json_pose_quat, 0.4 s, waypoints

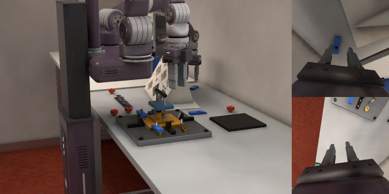R 109 -474 252, 0 -1 -100, 87 49 0, 34. L 543 383 60, 1 -1 -100, -71 71 -1, 46. Base. Camera -449 -1818 592, 31 92 -26, 95 -32 -1
{"right": {"position": [0.109, -0.474, 0.252], "rotation": [0.002, 0.503, 0.864, -0.002], "gripper": 0.034}, "left": {"position": [0.543, 0.383, 0.060], "rotation": [0.002, -0.382, 0.924, -0.005], "gripper": 0.046}, "base": [0.000, 0.000, 0.000]}

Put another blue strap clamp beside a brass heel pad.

{"left": {"position": [0.550, 0.373, 0.044], "rotation": [0.003, -0.383, 0.924, -0.002]}}
